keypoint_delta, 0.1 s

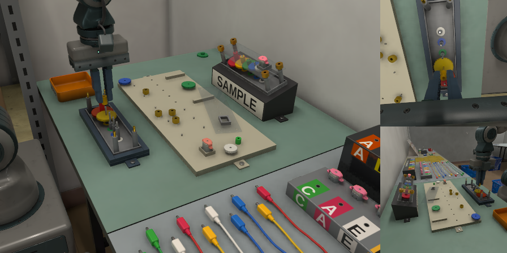R -178 374 724, 0 100 0, -88 0 -48, 11. Camera 1275, 1 53 85, 100 -1 0

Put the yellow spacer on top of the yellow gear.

R500502500491500495509500505
